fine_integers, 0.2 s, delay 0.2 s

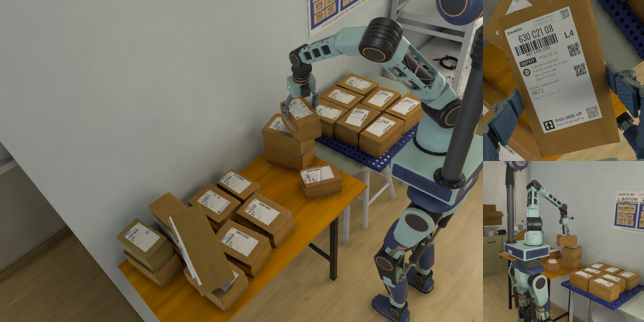R 523 133 1073, 16 -7 -98, -44 -90 0, 106. Base. Camera -333 1048 2027, 60 -41 -68, -67 -72 -16
52348,13275,107276,30133,-6971,2628,10550,0,0,0

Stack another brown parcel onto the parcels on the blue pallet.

56311,3866,107619,28483,-11475,2649,10021,1,23,0
